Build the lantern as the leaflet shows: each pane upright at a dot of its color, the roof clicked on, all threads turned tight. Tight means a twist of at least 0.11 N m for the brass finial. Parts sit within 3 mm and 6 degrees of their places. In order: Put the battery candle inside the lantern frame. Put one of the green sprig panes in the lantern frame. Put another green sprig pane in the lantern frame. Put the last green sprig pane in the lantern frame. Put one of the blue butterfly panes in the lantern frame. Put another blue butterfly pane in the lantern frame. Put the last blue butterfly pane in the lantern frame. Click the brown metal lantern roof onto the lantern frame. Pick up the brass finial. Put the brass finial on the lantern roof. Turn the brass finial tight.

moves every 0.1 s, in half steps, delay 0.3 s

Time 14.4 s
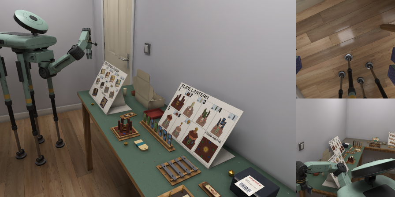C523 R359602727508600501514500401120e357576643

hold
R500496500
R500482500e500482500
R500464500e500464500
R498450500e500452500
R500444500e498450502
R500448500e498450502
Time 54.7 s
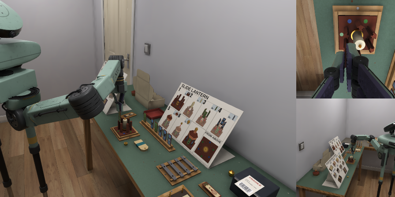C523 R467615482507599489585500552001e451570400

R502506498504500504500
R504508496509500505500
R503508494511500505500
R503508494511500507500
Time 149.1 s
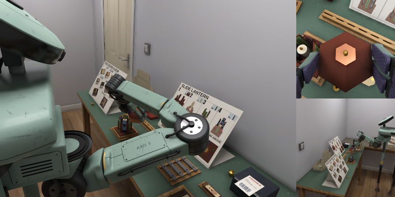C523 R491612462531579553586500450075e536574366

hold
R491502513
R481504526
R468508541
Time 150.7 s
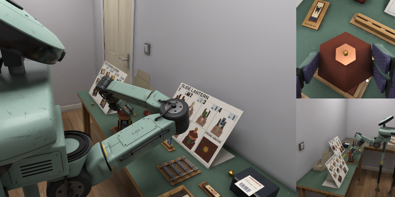C523 R475621482529579554588500453075e527575392

R500504502
R500508502500500498500
R498510502
R498510500
R500510500
R500512500
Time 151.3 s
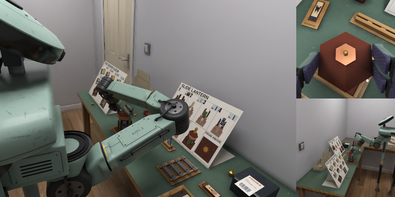C523 R475622482529579554588500452075e527575392

R500512500
R500510500
R500510500
R500510500
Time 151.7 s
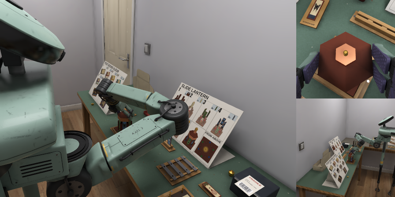C523 R475624483529579554588500452075e527576393

R500510500
R500510500
R500510500
R500510500
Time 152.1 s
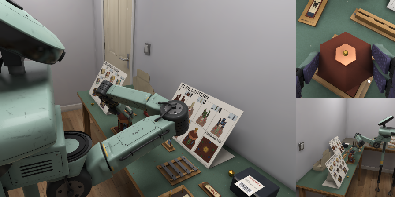C523 R475627483529579554588500453075e527577393

R500514502
R500518502
R502522502
R502526502
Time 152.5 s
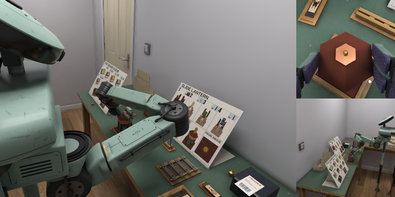C523 R475627483529579554588500452075e527577393

R500502502500500500500
R500500502498500500500
hold
hold
